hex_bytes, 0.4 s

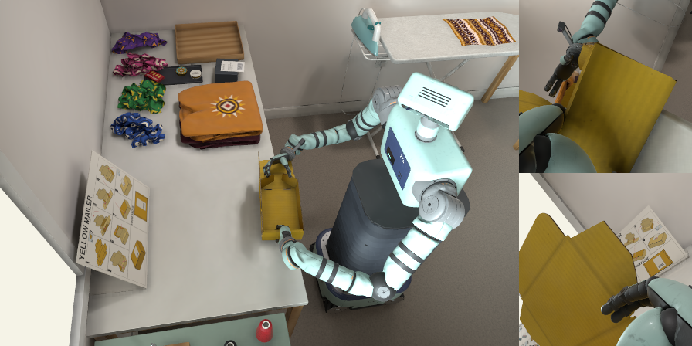R 127 1270 921, 8 -3 -100, -99 -15 -7, 74, tips 10 -6 103, 18 79 106, 3 81 105. L 124 1351 686, -34 91 24, -3 24 -97, 8, tips 12 -30 103, 17 -51 104, 4 -51 104. Base. Camera 1368, 3 81 59, 100 -4 0

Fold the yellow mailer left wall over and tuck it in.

67578754D7E75029CB00080C8068048018427F48008228007EB7DB79C7EC80E80062B80E9358058006B080980071D811800800800
